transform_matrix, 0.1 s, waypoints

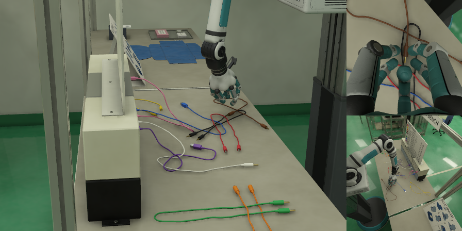R 391 90 66, -33 -34 -88, 8 92 -38, 28, tips 0 -25 147, 23 -7 147, 12 16 147, 13 -17 93, -19 -6 147. Base. Camera 843 1965 716, -12 -93 -35, -99 12 0
matrix: -0.941 0.076 -0.330 0.391 0.193 0.921 -0.339 0.090 0.278 -0.383 -0.881 0.066; gripper: 0.028; thumb: 0.000 -0.025 0.147; index: 0.023 -0.007 0.147; middle: 0.012 0.016 0.147; ring: 0.013 -0.017 0.093; little: -0.019 -0.006 0.147
base: 0.000 0.000 0.000

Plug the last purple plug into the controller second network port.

matrix: -0.922 0.148 -0.358 0.376 0.268 0.911 -0.314 0.081 0.279 -0.385 -0.880 0.040; middle: 0.012 0.016 0.146; ring: 0.013 -0.017 0.094
